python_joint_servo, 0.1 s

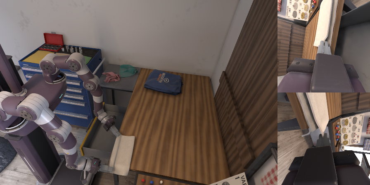R joints 0 81 57 48 -11 -72 -86, 510 -152 822, 90 17 -39, 40 -1 92, 4. L joints 7 82 59 42 -39 -72 -79, 485 106 824, 79 -51 -35, -41 0 -91, 3. Torso joints 875. Base. Camera 745 -642 1865, -12 76 -64, 98 19 3
right.servo_j([0.007, 1.408, 0.989, 0.842, -0.187, -1.262, -1.503])
right.gripper.move(0.004)
left.servo_j([0.121, 1.427, 1.032, 0.739, -0.681, -1.253, -1.387])
left.gripper.move(0.003)
torso.move(0.875)
base.move(0.000, 0.000, 0.000)

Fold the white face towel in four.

right.servo_j([0.009, 1.393, 0.994, 0.851, -0.189, -1.259, -1.503])
right.gripper.move(0.007)
left.servo_j([0.120, 1.417, 1.033, 0.745, -0.680, -1.250, -1.384])
left.gripper.move(0.013)
